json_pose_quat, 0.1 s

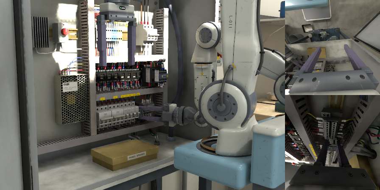R 816 -59 139, 90 43 0, 0 0 -100, 26. L 542 279 359, 0 0 -100, 0 100 0, 80. Camera -104 805 394, 72 -68 -15, -69 -73 0
{"right": {"position": [0.816, -0.059, 0.139], "rotation": [0.599, -0.599, 0.375, -0.377], "gripper": 0.026}, "left": {"position": [0.542, 0.279, 0.359], "rotation": [0.000, 0.000, -1.000, 0.000], "gripper": 0.080}}

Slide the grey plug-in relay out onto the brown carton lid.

{"right": {"position": [0.806, -0.059, 0.139], "rotation": [0.598, -0.599, 0.376, -0.377], "gripper": 0.000}, "left": {"position": [0.542, 0.278, 0.359]}}
